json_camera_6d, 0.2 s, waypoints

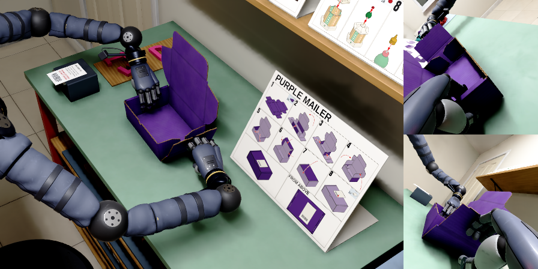R -23 64 1595, -25 0 97, -22 -97 -6, 37, tips 15 21 125, 21 73 125, 4 72 125, -13 73 122, -27 76 109. L -191 -96 1838, 3 77 63, -41 -57 71, 3, tips 15 -39 123, 21 -57 125, 4 -57 124, -12 -55 120, -27 -54 108. Base. Camera 1182, -1 -75 -67
{"right": {"position": [-0.023, 0.064, 1.595], "rotation": [-0.942, 0.226, -0.248, -0.219, -0.974, -0.055], "gripper": 0.037, "thumb": [0.015, 0.021, 0.125], "index": [0.021, 0.073, 0.125], "middle": [0.004, 0.072, 0.125], "ring": [-0.013, 0.073, 0.122], "little": [-0.027, 0.076, 0.109]}, "left": {"position": [-0.191, -0.096, 1.838], "rotation": [-0.910, 0.284, -0.302, -0.413, -0.565, 0.714], "gripper": 0.003, "thumb": [0.015, -0.039, 0.123], "index": [0.021, -0.057, 0.125], "middle": [0.004, -0.057, 0.124], "ring": [-0.012, -0.055, 0.120], "little": [-0.027, -0.054, 0.108]}, "base": [0.000, 0.000, 0.000]}

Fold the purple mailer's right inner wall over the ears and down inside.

{"right": {"position": [-0.053, 0.024, 1.640], "rotation": [-0.931, 0.245, -0.270, -0.227, -0.969, -0.096], "gripper": 0.037, "thumb": [0.015, 0.020, 0.125], "index": [0.021, 0.073, 0.125], "middle": [0.004, 0.072, 0.125], "ring": [-0.013, 0.073, 0.122], "little": [-0.027, 0.075, 0.109]}, "left": {"position": [-0.192, -0.089, 1.845], "rotation": [-0.908, 0.281, -0.309, -0.417, -0.565, 0.712], "gripper": 0.000, "thumb": [0.015, -0.071, 0.107], "index": [0.019, -0.032, 0.112], "middle": [0.005, -0.050, 0.121], "ring": [-0.012, -0.052, 0.118], "little": [-0.027, -0.052, 0.108]}, "base": [0.000, 0.000, 0.000]}
